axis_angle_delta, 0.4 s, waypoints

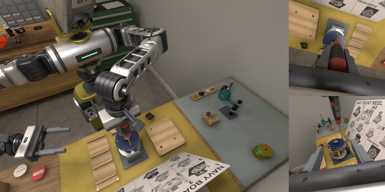R 367 -240 237, 44 88 -18, 89 -45 0, 66. L 478 -50 260, 0 0 -100, -12 -99 0, 29. Base. Camera 716 -120 692, -55 37 -75, 60 80 -5

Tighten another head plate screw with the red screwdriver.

right position: 0.0 0.0 0.0
left position: 0.0 -0.1 0.2; rotation: 0.00 0.00 1.00 50.8; gripper: 0.0
base: 0.0 0.0 0.0
